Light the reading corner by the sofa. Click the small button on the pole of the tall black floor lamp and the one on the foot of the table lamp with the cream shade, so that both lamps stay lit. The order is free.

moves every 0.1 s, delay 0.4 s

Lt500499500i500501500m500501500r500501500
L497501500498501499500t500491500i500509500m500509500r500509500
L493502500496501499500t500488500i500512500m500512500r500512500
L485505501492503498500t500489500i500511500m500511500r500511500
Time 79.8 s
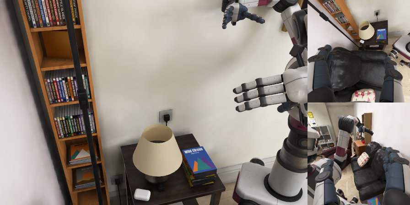C533 R591572516501507400400501499126t500425645i523574647m500574647r477574647e667567598 L569585382453573549588538529126t500576645i523426647m500426647r477426647e613550431

L477507502487505496500t500491500i500511500m500511500r500511500
L468509503482506495500t500493500i500511500m500511500r500511500
L460511504479508496500t500494500i500511500m500511500r500511500
L456511505477509497500t500494500i500511500m500511500r500511500
L454510506476510497500t500493500i500511500m500511500r500511500
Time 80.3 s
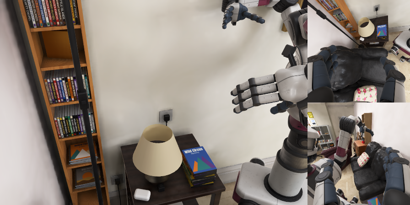C533 R592572516501507400400501499126t500425645i523574647m500574647r477574647e667567598 L565586382456578544590538523108t500564645i523438647m500438647r477438647e610551432

L453508509476511498500t500492499i500504500m500504500r500504500
L452508512477512499500t500491499i500504500m500504500r500504500
L450507515478513501500t500490500i500504500m500504500r500504500
L449507517478514502500t500497500i500500499m500500499r500500499
L449507521479514502500t500494500i500505500m500505500r500505500
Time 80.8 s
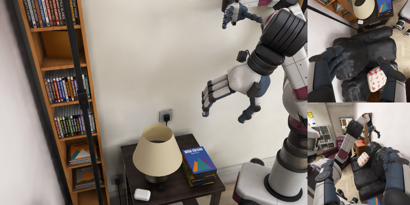C533 R591572516501507400400501499126t500425645i523574647m500574647r477574647e667567598 L543592383468593516594534494083t500556646i523455647m500455647r477455647e597559442

L449506525480514503500t500498500i500502500m500502500r500502500
L450506528481515504500t500496499
L452506530482515504500t500497500
L454506533484515505500t500490499i500505499m500505499r500505499
L456507535485515505500t500499500i500501500m500501500r500501500
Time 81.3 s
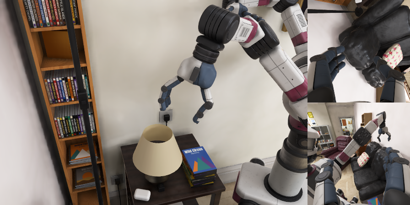C533 R591572516501507400400501499126t500425645i523574647m500574647r477574647e667567598 L517596392467593486588525459071t500547645i523458647m500458647r477458647e586570453

L458507538486515506500t500499500i500499500m500499500r500499500e496514518
L460507540488515506500t500502500
L462507542489515506500
L464508543489514506500
L466509545490514507500
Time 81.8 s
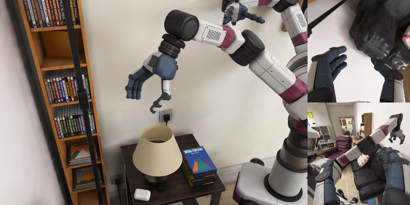C533 R591572516501507400400501499126t500425645i523574647m500574647r477574647e667567598 L492599408455584470571514431062t500541645i523461646m500461646r477461646e581580464

L469509547491515507500
L474507544493514506500
L479507539495512505500
L484506530496509504500
L489504521497506503500
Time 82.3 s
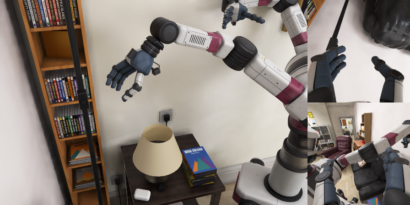C533 R591572516501507400400501499126t500425645i523574647m500574647r477574647e667567598 L474603428440573468552505415065t500542645i523459647m500459647r477459647e579589472

L494502511499503502500
L498501504
hold
hold
L497502500499500501500
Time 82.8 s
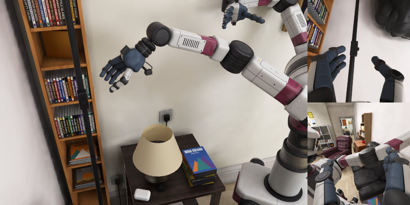C533 R591572516501507400400501499126t500425645i523574647m500574647r477574647e667567598 L463606447429565473535500406065t500542645i523459647m500459647r477459647e578594476

L493506499498500503500
L488511498498500506500
L484515497497500510500
L481518497495500513500
L478518496494500516500
L476518495494500517500
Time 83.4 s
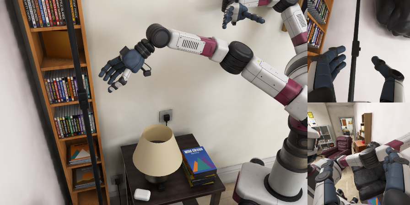C533 R591572516501507400400501499126t500425645i523574647m500574647r477574647e667567598 L461607448427563473534500406065t500542645i523459647m500459647r477459647e578596477

L475517494494500516500
L476514493496500512500
L477511493497500508500t500496500i500504500m500504500r500504500
L482507494t500495500i500505500m500505500r500505500
L488505496t500495500i500505500m500505500r500505500
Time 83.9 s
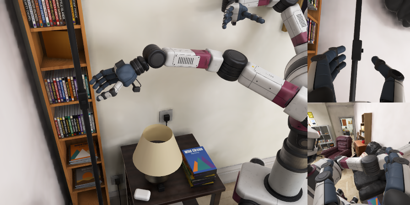C533 R591572516501507400400501499126t500425645i523574647m500574647r477574647e667567598 L451615445415542469534500406065t500542645i523459647m500459647r477459647e576607481

L495502498t500495500i500505500m500505500r500505500
Lt500495500i500505500m500505500r500505500
Lt500495500i500505500m500505500r500505500
Lt500495500i500505500m500505500r500505500
Lt500495500i500505500m500505500r500505500
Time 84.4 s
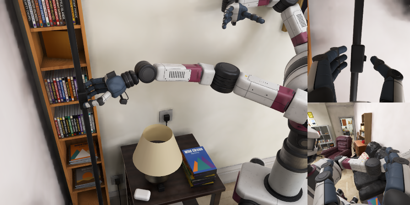C533 R591572516501507400400501499126t500425645i523574647m500574647r477574647e667567598 L440620442410529467535500406058t500539645i523463647m500463647r477463647e570616475

Lt500495500i500505500m500505500r500505500
Lt500495500i500505500m500505500r500505500
Lt500495500i500505500m500505500r500505500
Lt500495500i500505500m500505500r500505500
Lt500495500i500501500m500501500r500500499
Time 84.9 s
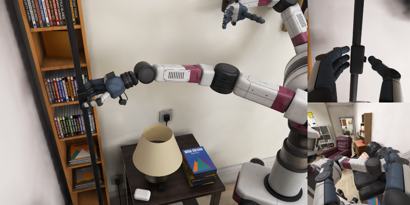C533 R591572516501507400400501499126t500425645i523574647m500574647r477574647e667567598 L440620442410529467535500406045t500533645i523470647m500470647r477470647e570616474

Lt500490497i500505498m500505498r500505498
Lt500479493i500511497m500511497r500511497
Lt500472488i500517495m500517495r500517496
Lr500516495
Lt500474488i500517495m500517495r500517495
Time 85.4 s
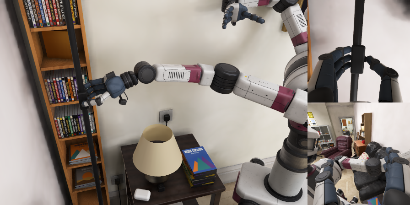C533 R591572516501507400400501499126t500425645i523574647m500574647r477574647e667567598 L440620442410529467534500406036t500528645i523474647m500474647r477474647e570616475

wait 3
L501499500t500486495i500509498m500509498r500508498
L503498501t500500501i500501500m500501500r500501500
L506497503t500501500i500499500m500499500r500499500
L511495506501501499500t500502500i500497500m500497500r500497500
L521493510502503496500t500503499i500496499m500496499r500496499
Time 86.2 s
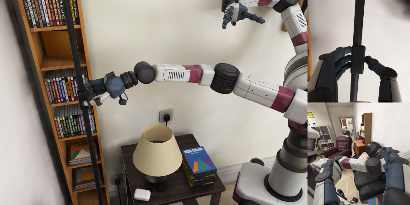C533 R591572516501507400400501499126t500425645i523574647m500574647r477574647e667567598 L440620442410529467534500406030t500524644i523476646m500476646r477476646e570616474

L531492513502505493500t500507500i500492500m500492500r500492500
Re499500500 L538494511502510489500t500516500i500485500m500485500r500486500e529452517
L539499508503516485500t500514500i500488500m500488500e528439502
L538505506502520484500t500510500i500492500m500492500e525443492
L538510504500522486500
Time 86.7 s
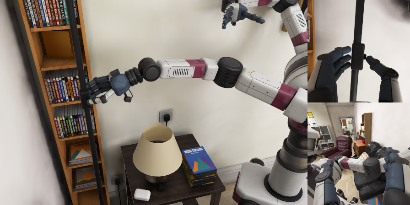C533 R591572516501507400400501499126t500425645i523574647m500574647r477574647e667567598 L446619445410533470532500405038t500528645i523472646m500472646r477472646e574612480

L541518501499523487500
L543523499498523488500
L543527496497524489500
L541529494495524490500
L539532493494524490500
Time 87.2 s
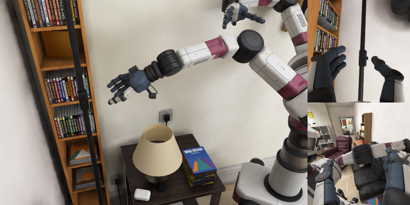C533 R591572516501507400400501499126t500425645i523574647m500574647r477574647e667567598 L466621449416554498501498400065t500542645i523459647m500459647r477459646e587586482

L538535492494523491500
L537538491493523493500
L536539490493523494500
L535541490493522496500
L534544491494520498500
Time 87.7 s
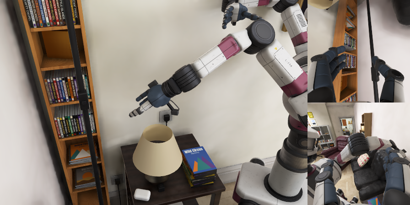C533 R591572516501507400400501499126t500425645i523574647m500574647r477574647e667567598 L488636448431568526459493409065t500542645i523459647m500459647r477459646e592575476

L533546491495518500500
L531546491496515502500
L528548491498514504500
L525549492499513505500
L522551492500512507500
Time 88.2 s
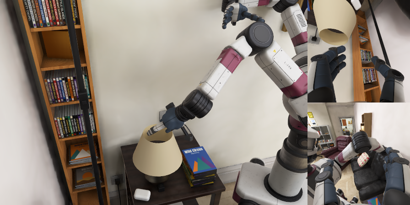C533 R591572516501507400400501499126t500425645i523574647m500574647r477574647e667567598 L507657444448576540428487432065t500542645i523459647m500459647r477459646e588575469

L520553492502512508500
L517554493503511509500
L514555494503510509500
L511555496504509509500
L509556497505509509500
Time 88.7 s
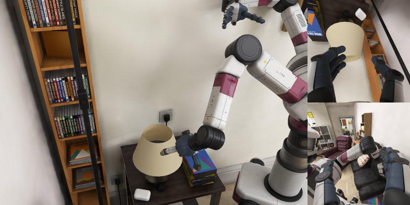C533 R591572516501507400400501499126t500425645i523574647m500574647r477574647e667567598 L521683440452572550415477452065t500542645i523459647m500459647r477459646e578583460

L507556499505507509500
L504556501504506508500
L501555505504505506500
L499554508503504505500
L498548509502502504500
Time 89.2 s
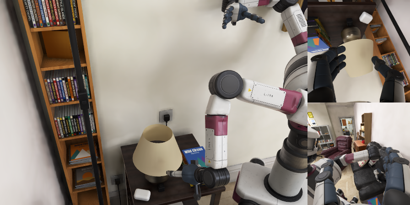C533 R591572516501507400400501499126t500425645i523574647m500574647r477574647e667567598 L527712438451560564413466465065t500542645i523459647m500459647r477459646e563607444

L497539510501501502500
L497527509
L498517507500500500500
L499508504
hold
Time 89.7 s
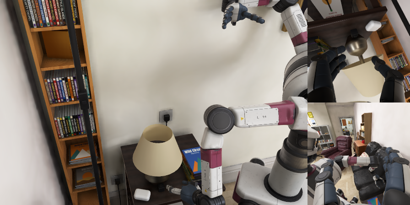C533 R591572516501507400400501499126t500425645i523574647m500574647r477574647e667567598 L527739441450550571414460468065t500542645i523459647m500459647r477459646e559637436

L500500500
hold
hold
Lt500496502i500501501m500501501r500501501
Lt500477505i500508505m500508505r500508505
Lt500454503i500520508m500520508r500520508
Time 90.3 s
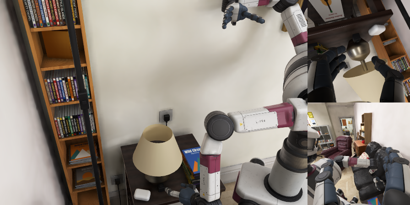C533 R591572516501507400400501499126t500425645i523574647m500574647r477574647e667567598 L526745444450550571414459469065t500542645i523459647m500459647r477459646e560644436

Lt500435492i500526508m500526508r500527508
Lt500434480i500526504m500526504r500526504
Lt500453480
Lt500474486i500511499r500512499
Lt500488492i500506498m500511499r500507498
Lt500495496i500506492m500524490r500513490
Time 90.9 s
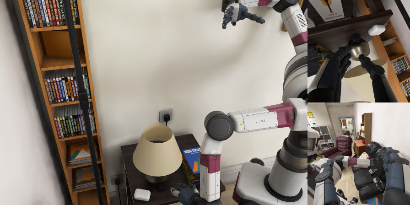C533 R591572516501507400400501499126t500425645i523574647m500574647r477574647e667567598 L526745444450550571414459469005t500498649i523476656m500476656r477476656e560644436

Lt500506499i500505476m500523475r500504475
Lt500516500i500498460m500517457r500499461
Lt500519500i500492465m500513457r500489463
Lt500519502m500514464r500488477
Lt500509500
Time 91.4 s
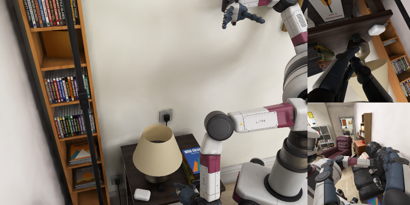C533 R591572516501507400400501499126t500425645i523574647m500574647r477574647e667567598 L526745444450550571414459469000t500483645i523496651m500474656r477499650e560644436

Lt500505500i500496497m500500494
Lt500501500i500498496
L499501501t500499500
L497504504t500498499
L494507508t500500501m500501500
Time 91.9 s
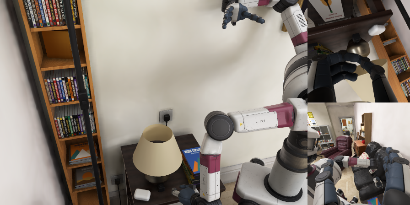C533 R591572516501507400400501499126t500425645i523574647m500574647r477574647e667567598 L526745444450550571414459469000t500500644i523490612m500487610r477490609e560644436

L492511511
L489514515
L485517520t500500501m500501499
L484518522
L485516521
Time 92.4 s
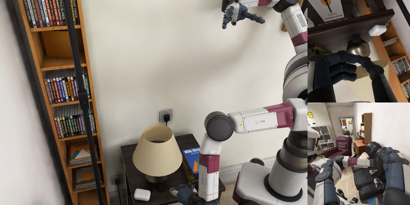C533 R591572516501507400400501499126t500425645i523574647m500574647r477574647e667567598 L525747445450550571414459469000t500500643i523489608m500487609r477489609e561646437

L487512518
L489509516
L491506514
L492505511
L494505509
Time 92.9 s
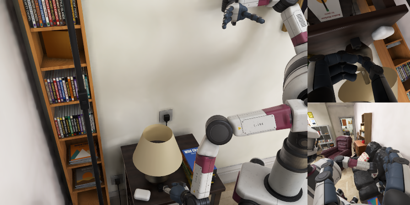C533 R591572516501507400400501499126t500425645i523574647m500574647r477574647e667567598 L517756456451550571414459469000t500501645i523489608m500489608r477489609e563653441

L495506507
L497507505
L498507502
L499508501
L500508500
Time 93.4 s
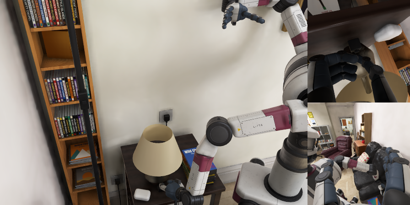C533 R591572516501507400400501499126t500425645i523574647m500574647r477574647e667567598 L513759462450550571414459469000t500500645i523489608m500489608r477489609e564657444

L501508500
hold
Lt500499500
Lt500498500
hold
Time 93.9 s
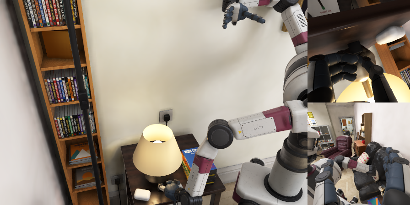C533 R592571516501507400400500499126t500425645i523574647m500574647r477574647e667567598 L512761463450549571414459468000t500501645i523489608m500489608r477489609e565660443

L500507500
L500504500
L500501500t500497500
L500498500
L500495499
L502494497
L505494493
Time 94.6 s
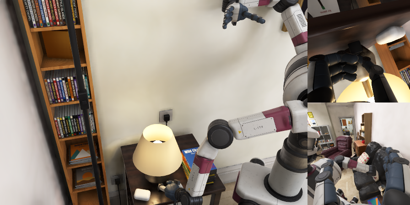C533 R592572516501507400400501499126t500425645i523574647m500574647r477574647e667567598 L512761463450549571414459468000t500501645i523489608m500489608r477489609e565660443

L509493487t500501500
L513490481
L517485476
L520481472
L520477470
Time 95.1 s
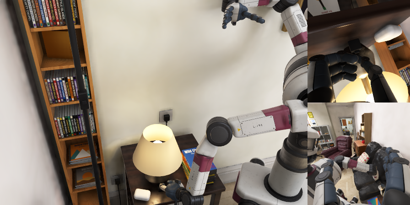C533 R591572516501507400400501499126t500425645i523574647m500574647r477574647e667567598 L513759461450550571414459468000t500498645i523489608m500489608r477489609e564657444

L520475470
L520474471e495478485
L519473474
L515475479
L511479484
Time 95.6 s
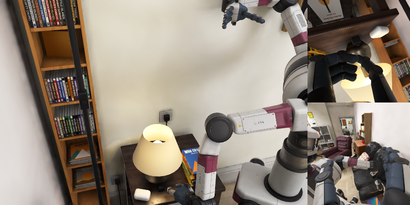C533 R591572516501507400400501499126t500425645i523574647m500574647r477574647e667567598 L523749447450550571414459468000t500500645i523489608m500489608r477489609e561649439

L508486488
L505491492
L502495496
hold
hold
